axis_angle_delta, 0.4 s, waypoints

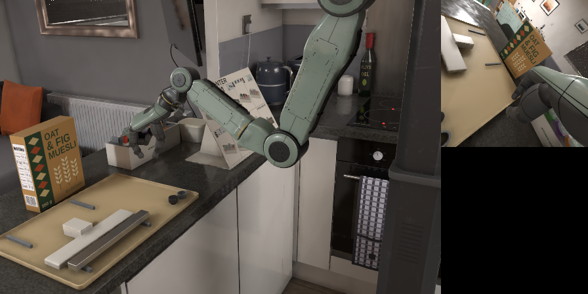R 640 63 120, 10 -10 -99, 87 50 4, 11, tips 20 35 148, 21 78 150, 8 52 90, -13 48 80. Base. Camera -173 976 603, 48 -80 -37, -86 -50 -4

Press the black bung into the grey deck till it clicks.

position: -13.1 6.2 -4.9; rotation: 0.79 0.60 0.10 2.5; gripper: 1.1; thumb: 0.0 -0.1 0.0; index: 0.0 0.0 0.0; middle: 0.0 0.0 0.0; ring: 0.0 0.0 -0.1
base: 0.0 0.0 0.0
